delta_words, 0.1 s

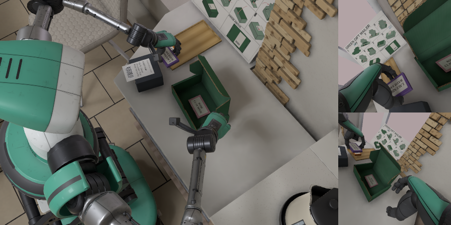R 78 1123 461, -6 99 13, 57 -7 82, 45, tips 15 17 124, 24 77 125, 6 77 125, -10 40 66, -22 39 60. L -60 1195 804, 0 100 1, -85 1 -52, 50, tips 15 -12 125, 24 -77 125, 7 -77 125, -10 -41 57, -22 -42 51. Base. Camera 2041, -4 90 42, 100 5 0

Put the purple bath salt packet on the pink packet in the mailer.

R right 1 open 1t500500500i500500500m500500500r500500500l500500500 L right 2 down 1 near 58 cw 2 tipleft 1 close 15t501482497i498510498m500510497r500500500l501501501 B500500500
